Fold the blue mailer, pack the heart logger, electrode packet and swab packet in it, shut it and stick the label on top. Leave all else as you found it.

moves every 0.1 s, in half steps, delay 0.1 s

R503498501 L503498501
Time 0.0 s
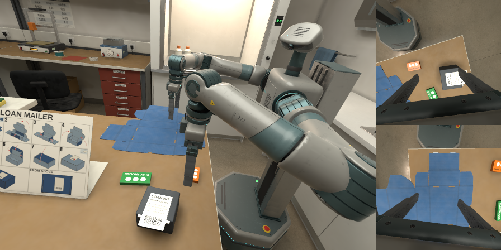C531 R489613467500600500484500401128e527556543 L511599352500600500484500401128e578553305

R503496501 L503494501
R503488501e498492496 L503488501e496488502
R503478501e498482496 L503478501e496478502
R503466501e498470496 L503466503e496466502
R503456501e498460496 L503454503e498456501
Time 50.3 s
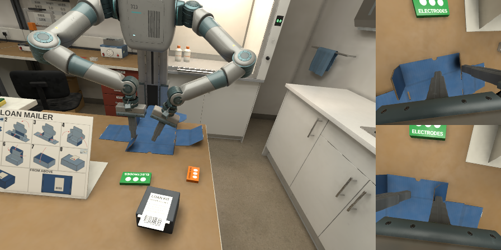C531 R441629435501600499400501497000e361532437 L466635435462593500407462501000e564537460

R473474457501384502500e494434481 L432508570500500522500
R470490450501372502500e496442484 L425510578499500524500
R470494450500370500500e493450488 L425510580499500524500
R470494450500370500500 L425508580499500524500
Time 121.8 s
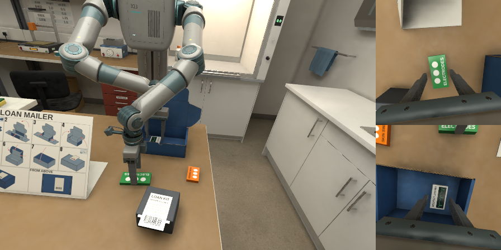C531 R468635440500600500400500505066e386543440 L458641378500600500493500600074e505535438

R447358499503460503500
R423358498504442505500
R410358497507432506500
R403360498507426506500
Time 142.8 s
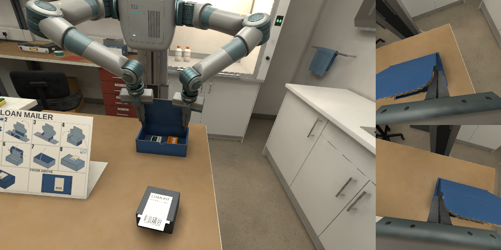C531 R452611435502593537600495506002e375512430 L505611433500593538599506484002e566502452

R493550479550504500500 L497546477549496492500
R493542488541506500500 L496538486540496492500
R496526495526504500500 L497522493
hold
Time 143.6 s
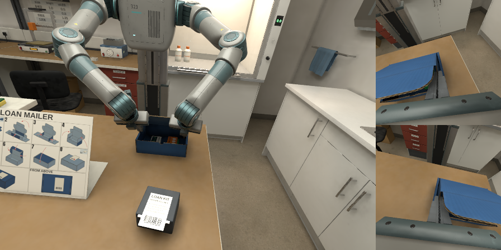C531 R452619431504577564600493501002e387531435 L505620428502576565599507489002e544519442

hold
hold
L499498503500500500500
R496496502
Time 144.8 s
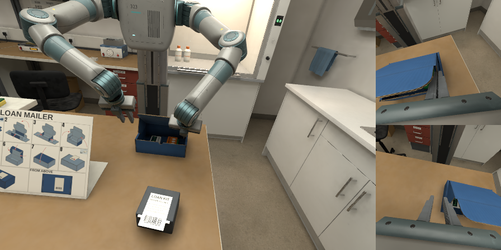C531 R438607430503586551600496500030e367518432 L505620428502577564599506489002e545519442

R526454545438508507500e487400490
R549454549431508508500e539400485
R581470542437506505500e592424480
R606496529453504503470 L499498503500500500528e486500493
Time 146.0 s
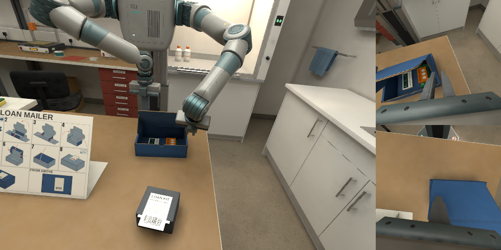C531 R457609440500600500600500495000e383502429 L514612421502581559599505490003e548513443

R500522489 L518516399416488497500e569444534
R496558469 L496508430441492499500
R493594457
R492614456 L493500490
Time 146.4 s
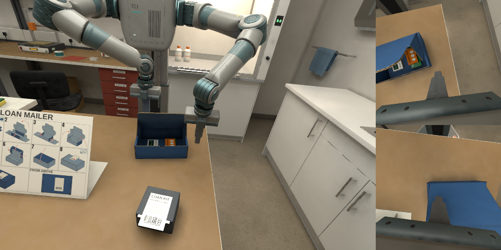C531 R457615436500600500600500495000e383507429 L519614407501597522600500495000e562503449

R494602470 L467502494489500500500
R495566487 L424506495483500501500
R497528497 L410504499481500502500
L433502500486500502500
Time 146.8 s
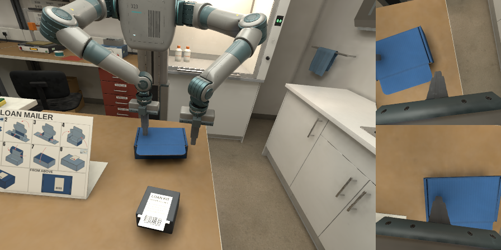C531 R457628432500600501600500495000e384515430 L512615406501599516600500495000e561502449

hold
L489500500
hold
hold
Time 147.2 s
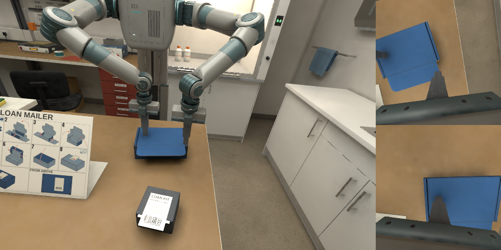C531 R457628432500600500600500495000e385516431 L506616406500599511600500495000e559502447

hold
hold
hold
L498496501
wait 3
L451504497489500500500
L411514495480500500500
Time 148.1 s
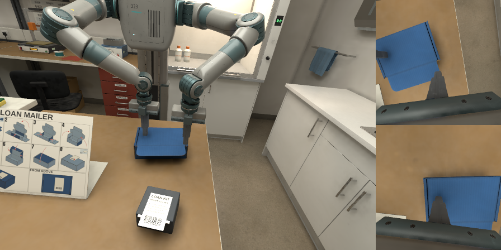C531 R457628432500600500600500495000e385516430 L506616405500599511600500495000e558502447

L403538498478500500500e441520469
L430562499485500500500
L465578504
L486582508
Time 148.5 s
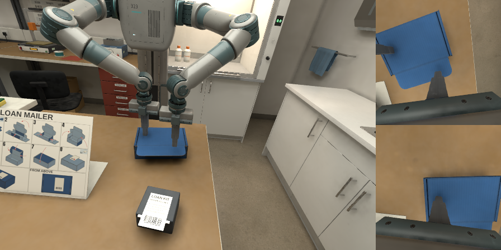C531 R457628432500600500600500495000e385516430 L493622405500600501600500495000e550507442

L495580509
L497576508
L499562507
L499540498
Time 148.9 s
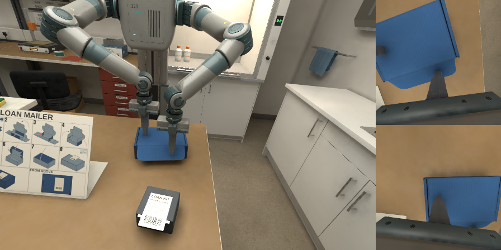C531 R457628432500600500600500495000e385516430 L492632406500600501600500495000e548513442

L498506479
R498500505 L498472455504500498500
R498464520 L495440433504500498500
R499422539 L495418426504500498500
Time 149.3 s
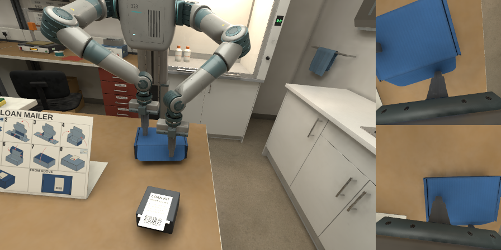C531 R457628432500600500600500495000e385516431 L492634403500600502600500495000e546514442

R505384559 L493430449
R514380573497500499500e507420491 L496456476
R535422587494500501500
R560472600490500502500
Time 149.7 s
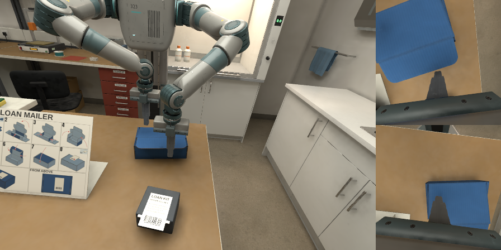C531 R458611441500600499600500495000e385503429 L491623393501600503600500495000e543509440

R580518607487500501500
R592540609486500502540
R590556603485500500540
R582566591485500500540e608600543 L499498503500500500500
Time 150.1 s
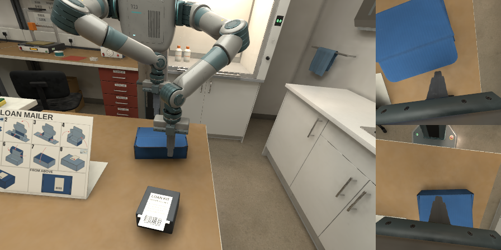C531 R471613458499600492600500495015e406510432 L491623392501600503600500495000e543509440

R555580553489500500540e558612540
R529588512495500498540e506622534
R509568490497500499540e481590521
R498540490499500498540
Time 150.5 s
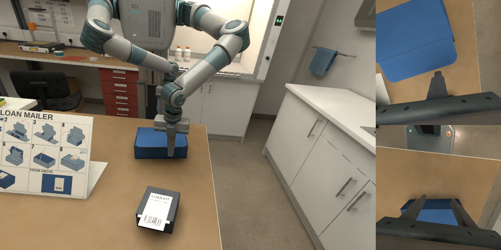C531 R480625466499599486600501495080e414524437 L492623392500600503600500495000e543509440

R498512496499500498519
hold
hold
hold
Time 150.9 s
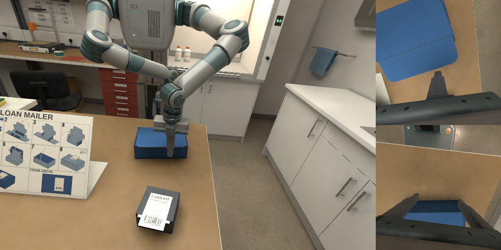C531 R480630464499599486600500495128e411530439 L491623392500600504600500495000e543509440

hold
hold
R496498500
R496498500
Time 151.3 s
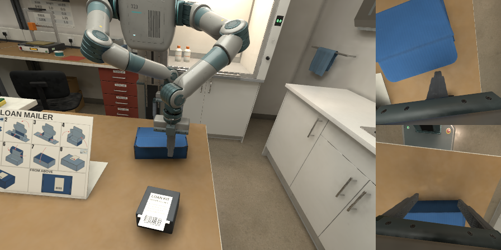C531 R480630465499599486600500495128e411530439 L491623392500600503600500495000e543509440

hold
hold
R483502481500488500500 L517486499485486500500
R469504463500478500500 L532474497473472498500e546462517
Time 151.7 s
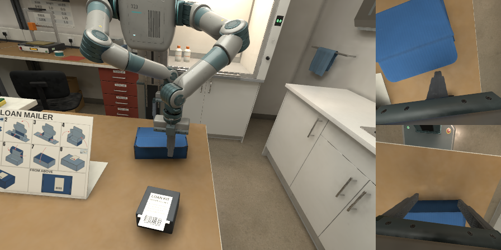C531 R480630464500599486600500497128e410530438 L492623392501600502600500497000e544509440

R464506450500472500500 L534472509470470500500e554458520
R466504451500474500500 L524482525476476499500
R477502466500482500500 L510496535487486501500
R488500481500490500500 L500506535496492502500
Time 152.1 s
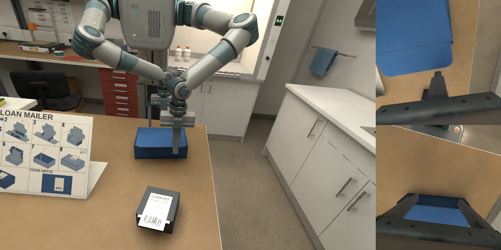C531 R475631457501599486600500510128e405527436 L497620394502599488599500510000e551503443

R495500493 L497512534503496501500
L495516535506500499500
L494518542
L492518547506500499500
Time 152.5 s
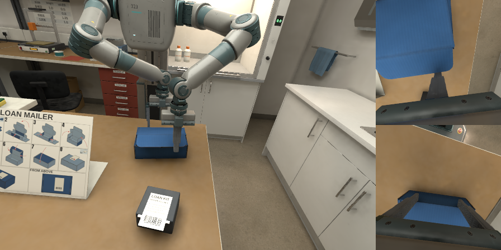C531 R474631456502599487599500514128e403526435 L497622399501599488599500513000e553504444

L492514551
L490512554504500500500
L491514556507500501500
L490520554512500502500
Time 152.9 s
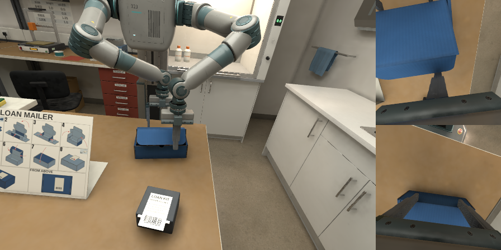C531 R474631456502599487599500514128e403526435 L496624405501599490599500513000e554505445

L492520553516500502500
L493520549518502501500
L495518535
R493492499 L495520519509500501500
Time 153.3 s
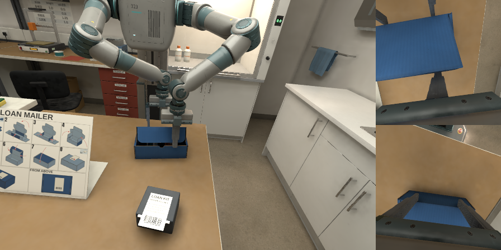C531 R474631455502599487599500514128e403526435 L495627413500600498599500513000e555508445

R462466499 L497514508504500500500
R430436495
R411414475502502499500
R412406451504500500460
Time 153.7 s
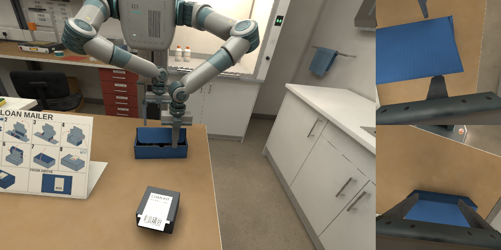C531 R466623454502599487599500513128e395520432 L495629414500600500599500513000e554509445

R423410422510500502460
R440418406512500502460
R464436396514502503460
R486456395516502502460
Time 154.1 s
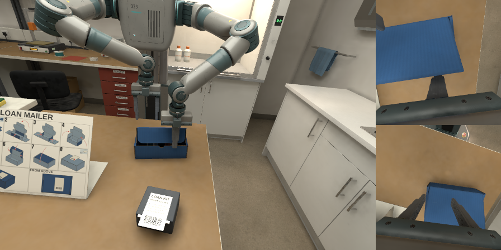C531 R456611442501600491599500513067e383509429 L495629414500600500599500513000e554509445

R498488409514500503460
R503516431512500502460
R503530455507500501487
R503532472
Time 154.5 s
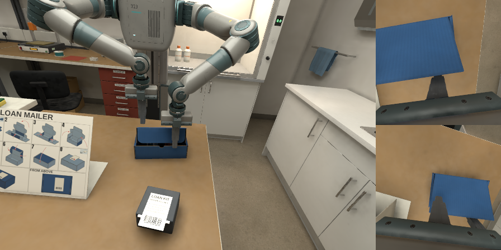C531 R455609427500600500599500513000e378505429 L495629414500600500599500513000e554509445

R503528481
R500528485 L498502501
R501526487 L500494485e491496495
R500526489 L503480466e488490492
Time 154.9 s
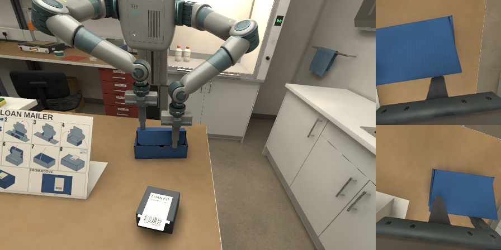C531 R456614424500600501599500513000e380509429 L495629414500600500599500513000e554509445

R500530489 L504458453e490474491
R498538490 L504436453
R499546492 L503426455
R498548494 L504426459
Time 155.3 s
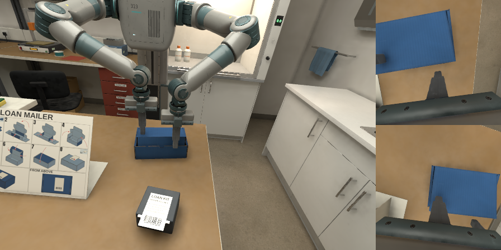C531 R456621422500600501599500513000e382514430 L496620405500600500599500513000e553503444

R498550496 L501446471
R499546498
R498532501
R498512501
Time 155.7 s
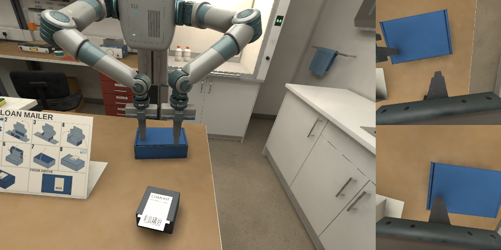C531 R456628421500600500599500513000e383518431 L496614402500600500599500513000e554500444

R499472503
R499434503
R498406501e488434488
R496400502
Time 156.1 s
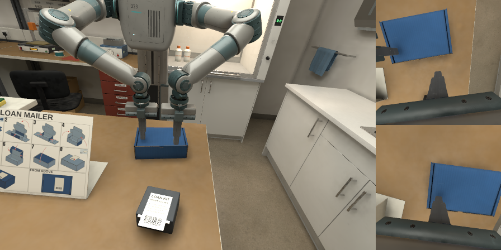C531 R456621421500600500599500513000e382514430 L496614402500600500599500513000e554500444

R499426503
R499458503 L499498503
hold
hold
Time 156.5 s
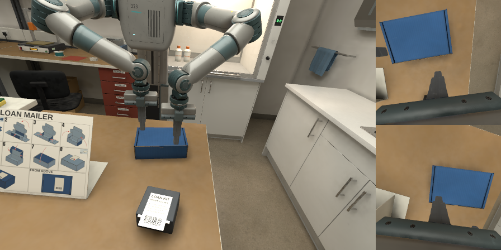C531 R457612421500600500599500513000e381507429 L496614402500600500599500513000e554500444

hold
hold
R497498503 B499501499
B496507496
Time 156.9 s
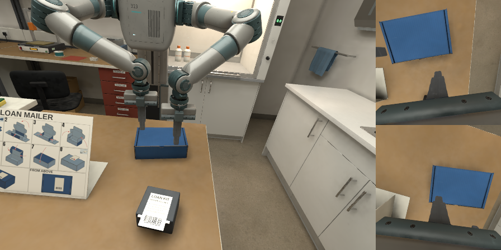C531 R456612421500600500599500513000e381507429 L496614402500600500599500513000e554500444

B492515492
B488523488
B484530485
B480537481
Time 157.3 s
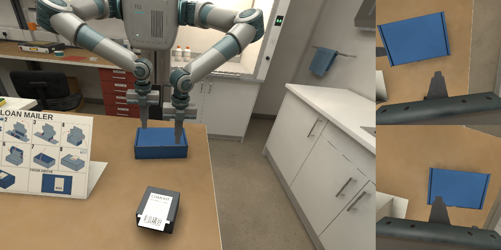C531 R459612424500600501600500510000e383507434 L498614404500600500600500510000e557500445

B476544478
B474549475
B472553473
B471557471
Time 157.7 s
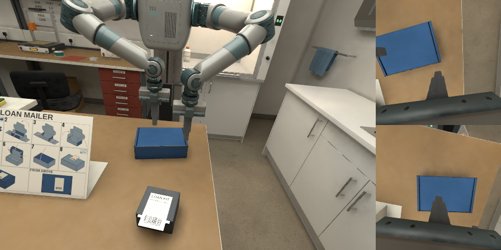C531 R470612434500600500600500503000e394507448 L508614411500600500600500503000e568500447

B469560470
L501498502 B468561469
B467562469
B468562469
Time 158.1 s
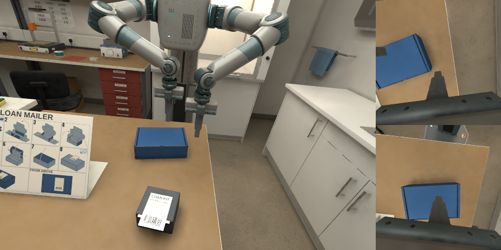C531 R485612445500600500600500494000e410507466 L521614419500600500600500494000e583500450

B469561469
B470558470
B471554472
B474550475
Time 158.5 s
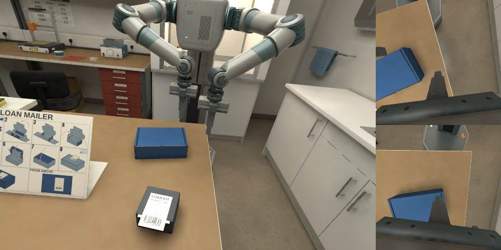C531 R503612456500600500599500484000e432507486 L536614427500600500599500484000e603500451

B476545478
B479539480
B483532483
B487525487
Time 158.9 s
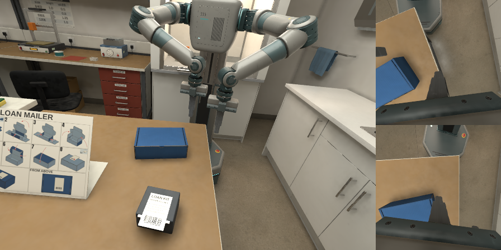C531 R513612462500600500598501478000e443507494 L544614430500600500598500478000e611500451

B491517491
B495509495
B498505497
B500508495
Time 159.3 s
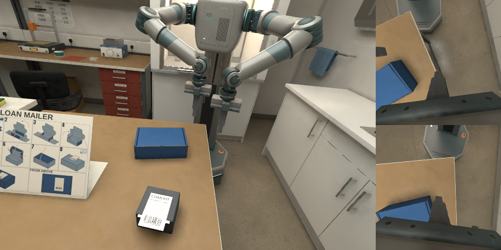C531 R517612464500600500597500476000e449507499 L547614431500600500597500476000e616500450

B501517488
B501527481
B502536475
B503544470
